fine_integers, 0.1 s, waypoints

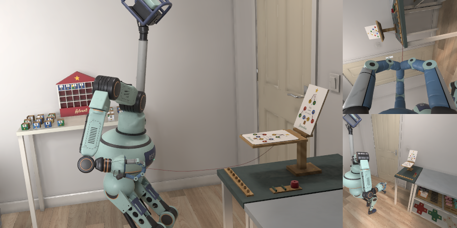R 203 -413 890, 86 48 -18, -43 48 -77, 0, tips 0 -5 133, 7 4 134, -6 4 133. Base. Camera 901 -1901 1517, -34 91 -24, 94 34 -7
20315,-41348,88955,-11356,13508,-2832,0,0,-492,13309,712,435,13353,-626,446,13270,0,0,0

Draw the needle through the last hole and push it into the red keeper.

15126,-44061,91355,-9677,12090,-4457,69,0,66,12932,114,103,12860,-120,28,12871,10,-21,-3
